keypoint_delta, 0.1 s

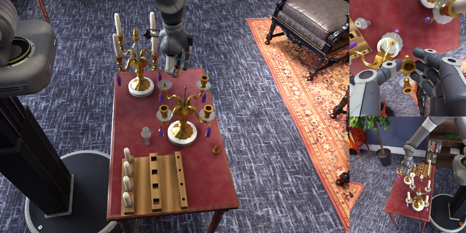R 17 637 748, 7 99 7, 29 -9 95, 24, tips 0 -24 175, 30 18 177, 0 24 178, -30 17 177. Base. Camera 917, 2 78 63, 100 -2 0

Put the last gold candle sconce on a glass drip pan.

R474493481503499510494502483t500505498i500500500m500493498r500500500 B500500500
